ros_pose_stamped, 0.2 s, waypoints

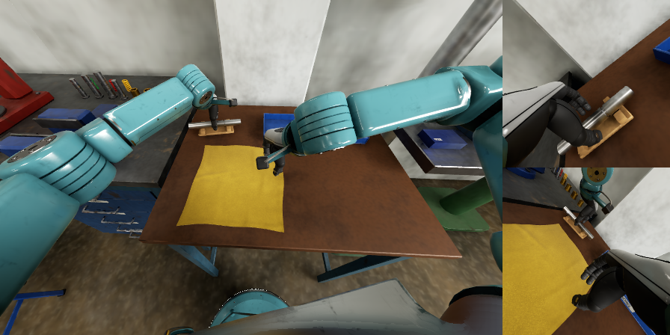R 445 -130 933, 0 0 -100, 100 5 0, 34, tips 15 23 124, 21 71 125, 4 71 125. L 711 9 901, 10 0 -100, -99 6 -10, 44, tips 16 -17 124, 21 -76 126, 4 -76 125. Base. Camera 179 -16 1269, 62 -13 -78, -20 -98 0
right_pose: {position: {x: 0.4450, y: -0.1295, z: 0.9327}, orientation: {x: -0.691, y: -0.723, z: 0.000, w: 0.001}}
right_gripper: {position: 0.0335}
right_thumb: {thumb_x: 0.0152, thumb_y: 0.0226, thumb_z: 0.1245}
right_index: {index_x: 0.0210, index_y: 0.0710, index_z: 0.1251}
right_middle: {middle_x: 0.0042, middle_y: 0.0713, middle_z: 0.1249}
left_pose: {position: {x: 0.7112, y: 0.0093, z: 0.9006}, orientation: {x: -0.686, y: 0.726, z: -0.035, w: 0.034}}
left_gripper: {position: 0.0436}
left_thumb: {thumb_x: 0.0156, thumb_y: -0.0170, thumb_z: 0.1244}
left_index: {index_x: 0.0210, index_y: -0.0755, index_z: 0.1255}
left_middle: {middle_x: 0.0043, middle_y: -0.0757, middle_z: 0.1252}
base: {forward: 0.0000, left: 0.0000, turn_left: 0.000}

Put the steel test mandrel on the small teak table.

right_pose: {position: {x: 0.4450, y: -0.1295, z: 0.9328}, orientation: {x: -0.691, y: -0.723, z: 0.000, w: 0.001}}
right_gripper: {position: 0.0336}
right_thumb: {thumb_x: 0.0152, thumb_y: 0.0225, thumb_z: 0.1250}
right_index: {index_x: 0.0210, index_y: 0.0711, index_z: 0.1251}
right_middle: {middle_x: 0.0042, middle_y: 0.0705, middle_z: 0.1254}
left_pose: {position: {x: 0.7115, y: 0.0099, z: 0.8904}, orientation: {x: -0.686, y: 0.726, z: -0.035, w: 0.035}}
left_gripper: {position: 0.0357}
left_thumb: {thumb_x: 0.0146, thumb_y: -0.0210, thumb_z: 0.1244}
left_index: {index_x: 0.0210, index_y: -0.0705, index_z: 0.1255}
left_middle: {middle_x: 0.0043, middle_y: -0.0707, middle_z: 0.1252}
